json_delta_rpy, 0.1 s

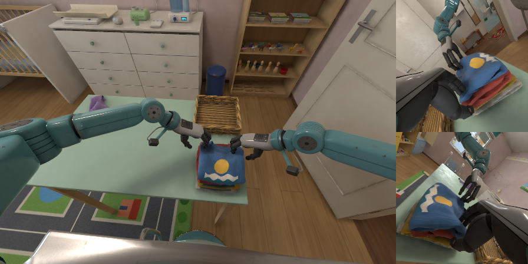R 427 -129 888, 7 16 -98, 37 91 17, 40, tips 15 19 124, 21 74 125, 4 75 126. L 450 38 888, 2 -16 -99, -10 98 -16, 40, tips 15 -20 124, 21 -74 125, 4 -74 125. Base. Camera 134 6 1381, 61 5 -79, 9 -100 0

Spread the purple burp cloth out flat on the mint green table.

{"right": {"position": {"x": -0.4, "y": -5.6, "z": 4.5}, "rotation": {"roll": 0.0, "pitch": -0.1, "yaw": 0.3}}, "left": {"position": {"x": 0.8, "y": 4.8, "z": 3.4}, "rotation": {"roll": 0.2, "pitch": -0.1, "yaw": 0.3}}}
